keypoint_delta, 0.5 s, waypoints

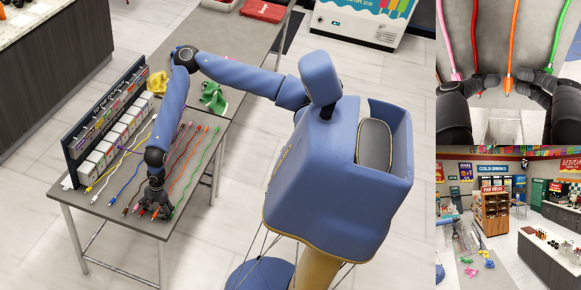R -163 1539 1076, -3 100 -6, 94 1 -35, 25, tips 0 -25 159, 15 23 160, -15 23 160. Base. Camera 1547, 5 71 71, 100 -8 0

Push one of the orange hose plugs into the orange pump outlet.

R501507501503500497494500500t500502500i500498501m500498500 B500500500
